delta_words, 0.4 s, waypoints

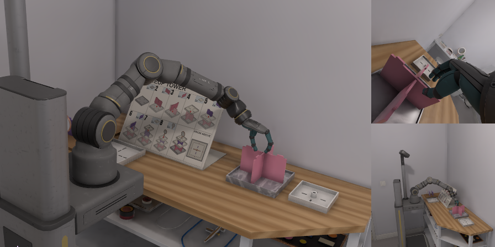R 306 603 1382, 19 98 -5, 85 -19 -50, 28, tips 12 18 105, 18 59 105, 4 59 105. Base. Camera 736, 2 36 93, 100 -6 0

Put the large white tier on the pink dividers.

R left 39 up 16 away 2 tipnear 1 tipleft 3 open 1t500500500i500500500m500500500 B500500500
